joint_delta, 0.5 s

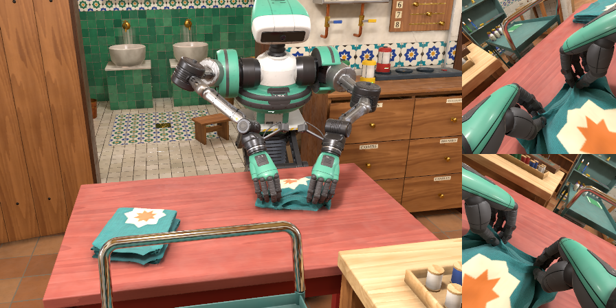R joints -62 147 55 80 85 -32 57, 682 -126 36, 0 23 -97, 100 5 1, 0, tips 15 47 121, 20 59 126, 5 57 125, -13 53 122, -28 54 109. L joints 93 14 -85 55 80 -48 23, 700 -21 34, -8 -20 -98, -92 39 0, 2, tips 16 -42 123, 20 -59 126, 3 -58 125, -13 -52 122, -28 -53 109. Torso joints 175. Base. Camera 1876 -392 644, -93 10 -36, 12 99 -1

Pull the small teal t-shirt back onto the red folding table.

R495504502490506502491516t499481503i501503499m499506500r500511500l500510500 L498493502486503501491512t499512502i501496499m501496500r500489500l500490500 B500500500
